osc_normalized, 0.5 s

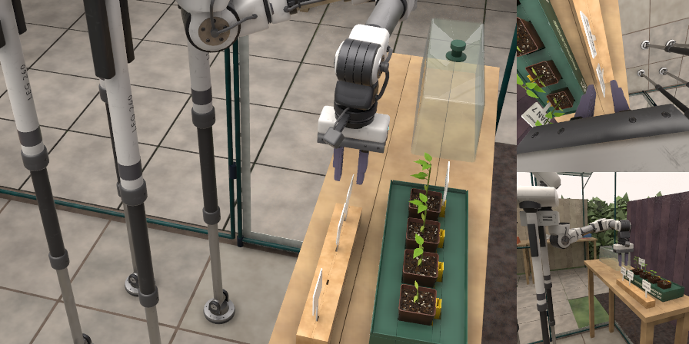R 603 -180 140, 1 0 -100, -99 -16 -1, 28. Base. Camera 891 -1147 958, -33 70 -63, 90 43 0

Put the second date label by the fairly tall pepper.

[0.001, -0.008, -0.184, 0.000, 0.000, 0.000, 1.00, 0.000, 0.000, 0.000]
